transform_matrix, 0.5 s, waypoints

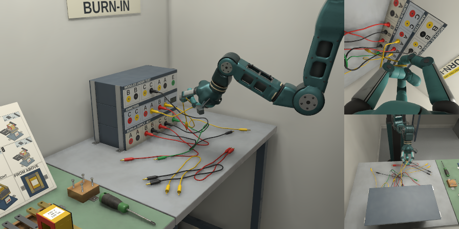R 538 60 1062, 91 -8 -40, 40 -3 92, 11, tips 0 30 106, 5 3 146, -5 3 147. Base. Camera -130 1079 1441, 55 -77 -34, -82 -58 -1
matrix: 0.082 0.402 0.912 0.538 0.997 -0.033 -0.075 0.060 0.000 0.915 -0.403 1.062; gripper: 0.011; thumb: 0.000 0.030 0.106; index: 0.005 0.003 0.146; middle: -0.005 0.003 0.147
base: 0.000 0.000 0.000

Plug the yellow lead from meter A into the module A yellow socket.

matrix: -0.008 0.296 0.955 0.555 1.000 0.004 0.007 0.075 -0.002 0.955 -0.296 1.109; gripper: 0.024; index: -0.013 -0.008 0.131; middle: 0.014 -0.008 0.131
